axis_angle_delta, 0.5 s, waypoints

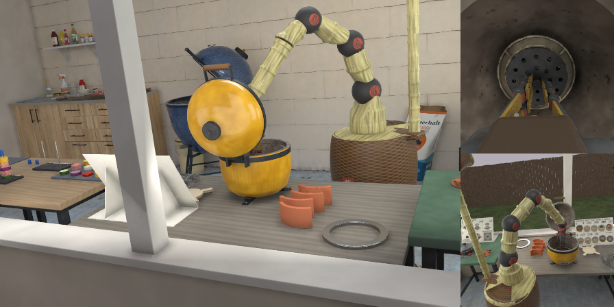R 551 -212 117, 0 0 -100, 92 39 0, 20. Base. Camera 1833 1170 671, -62 -74 -25, -75 66 -11

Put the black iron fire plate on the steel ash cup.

position: 0.0 0.0 -0.2; gripper: 0.0
